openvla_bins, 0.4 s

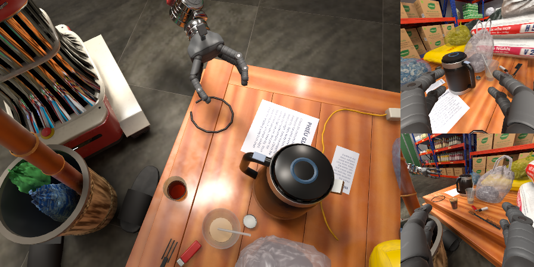R -410 321 485, 93 -25 26, 34 87 -37, 126, tips 18 -74 147, 18 74 147, -18 74 147, -18 -74 147. L 61 -113 629, 41 90 -15, -90 42 6, 90, tips 18 55 147, 18 -51 147, -18 -51 147, -18 51 147. Camera 802, -7 -39 -92

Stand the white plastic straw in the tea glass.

128 128 128 128 128 128 255 128 128 128 128 128 128 128 128 128 128 128 128 128 187 113 131 84 116 124 128 119 128 128 139 128 128 139 128 128 117 128
